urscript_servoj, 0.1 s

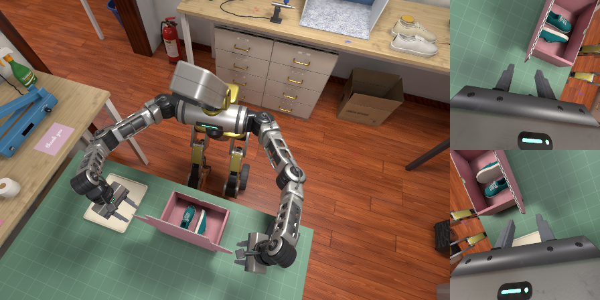R joints 95 37 -58 71 -81 103 -34, 537 -186 1022, 12 42 -90, 96 -29 -1, 44. L joints 103 30 -75 40 -70 103 -68, 582 226 1017, 3 -50 -87, -100 -6 0, 44. Torso joints 268. Base. Camera 684 198 1917, -46 -10 -88, -22 98 0
servoj([1.6556, 0.6400, -1.0207, 1.2314, -1.4189, 1.7985, -0.5876]) # right
rq_move(153) # right
servoj([1.8033, 0.5216, -1.3023, 0.6915, -1.2167, 1.8053, -1.1787]) # left
rq_move(154) # left
set_torso([0.268])
set_base([0.000, 0.000, 0.0000])

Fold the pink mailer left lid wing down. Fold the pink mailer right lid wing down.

servoj([1.6501, 0.6081, -1.0289, 1.2380, -1.4290, 1.7754, -0.5581]) # right
servoj([1.7869, 0.5246, -1.2962, 0.7600, -1.2107, 1.7722, -1.1222]) # left
set_base([0.000, 0.000, -0.0001])
